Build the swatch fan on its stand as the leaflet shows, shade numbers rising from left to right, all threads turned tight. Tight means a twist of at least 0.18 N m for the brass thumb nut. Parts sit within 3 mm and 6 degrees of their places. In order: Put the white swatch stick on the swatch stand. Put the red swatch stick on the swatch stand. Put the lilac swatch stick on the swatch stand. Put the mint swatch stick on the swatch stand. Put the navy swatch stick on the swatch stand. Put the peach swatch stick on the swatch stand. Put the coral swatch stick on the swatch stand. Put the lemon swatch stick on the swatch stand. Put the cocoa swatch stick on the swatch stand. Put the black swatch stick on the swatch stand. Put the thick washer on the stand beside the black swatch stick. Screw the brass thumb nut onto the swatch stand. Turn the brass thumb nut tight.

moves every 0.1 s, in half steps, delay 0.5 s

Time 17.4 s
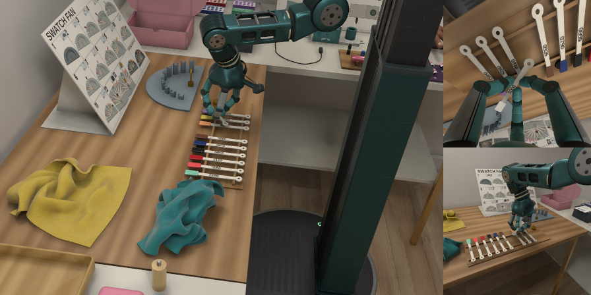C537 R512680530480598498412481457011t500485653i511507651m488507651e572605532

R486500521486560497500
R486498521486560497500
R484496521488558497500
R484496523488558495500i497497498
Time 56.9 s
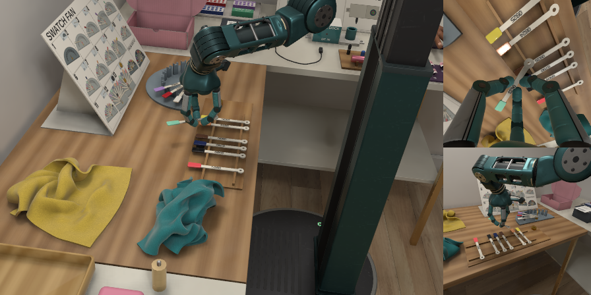C537 R501674515501600498535498406011t500485652i512507652m488507652e563605528

R465498611502470502500i499496498m501496498
R466496605502472502500i499496499m501496499
R471496590504476502500i499496499m501496499
R477498570504482500500i499496499m501496499
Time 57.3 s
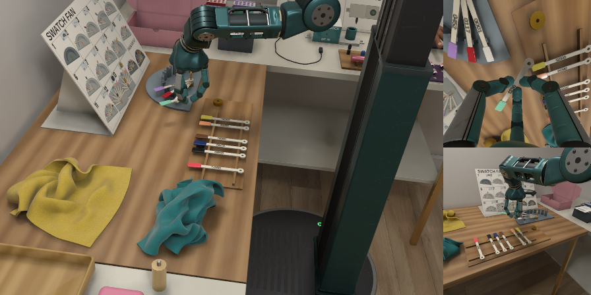C537 R493673540501600499555499417011t500485652i512507652m488507652e567605532

R483498547502488500500i499496499m501496499
R491498529500492502500i499496499m501496499
R497500514i498496499m501496499
R500500504i498496499m502496499
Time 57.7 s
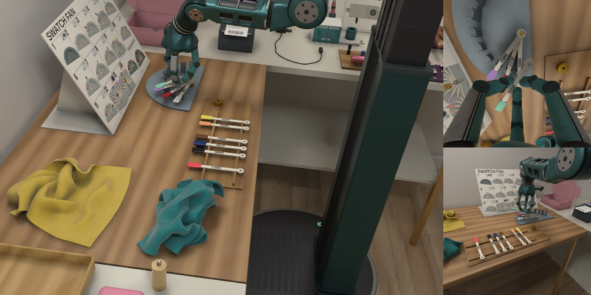C537 R485672563500600499572499430011t500485652i512507652m488507652e562605534

R500500500502500500500i498496499m502496499
Rt500506497i499496498m502496498
Ri499496498m501496498
Ri499496498m501496498
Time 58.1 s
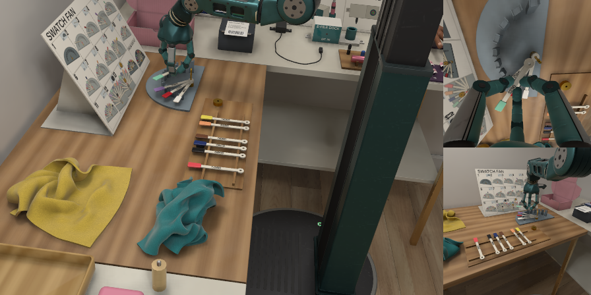C537 R482672572500600500578500437012t500485652i512507652m488507652e557604537

Ri499496499m501496499
Ri499496499m501496499
Ri499496499m501496499
Ri498496499m502496499
